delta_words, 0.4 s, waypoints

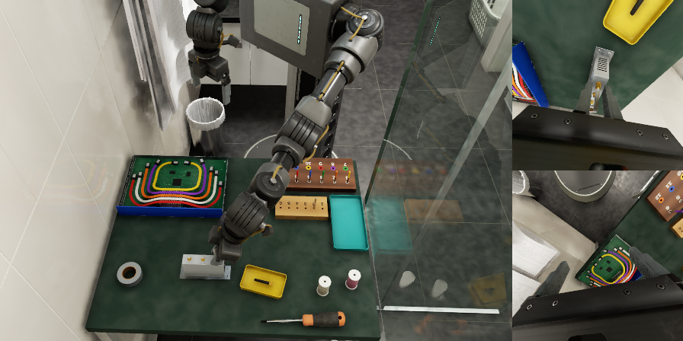R -133 842 987, 0 100 0, 75 0 -66, 110. L -104 988 535, -39 92 1, -1 0 -100, 20. Camera 1077, 0 77 63, 100 0 0

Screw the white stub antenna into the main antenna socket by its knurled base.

R right 0 L left 2 up 1 ccw 36
